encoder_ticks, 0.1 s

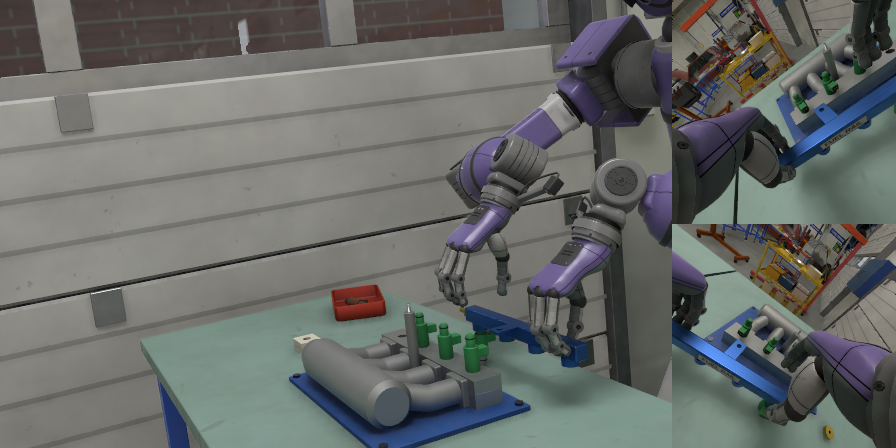R joints 75 30 -67 114 25 -93 70, 500 -53 122, 1 -1 -100, 100 -4 1, 62, tips 15 8 124, 21 85 125, 4 85 125, -13 86 122. L joints 51 31 -38 113 19 -85 40, 509 127 86, 0 1 -100, -100 6 1, 17, tips 15 -30 124, 21 -62 125, 4 -62 126, -12 -62 122. Torso joints 458. Camera 1187 887 437, -43 -89 -15, -89 45 -12
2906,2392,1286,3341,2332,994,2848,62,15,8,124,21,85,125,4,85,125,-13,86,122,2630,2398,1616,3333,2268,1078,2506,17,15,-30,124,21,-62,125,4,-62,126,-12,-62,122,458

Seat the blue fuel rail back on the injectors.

2905,2392,1286,3339,2332,997,2846,62,16,8,124,21,85,125,4,85,125,-13,86,122,2630,2398,1615,3333,2267,1077,2507,1,16,-50,117,21,-53,122,4,-55,123,-12,-59,121,458
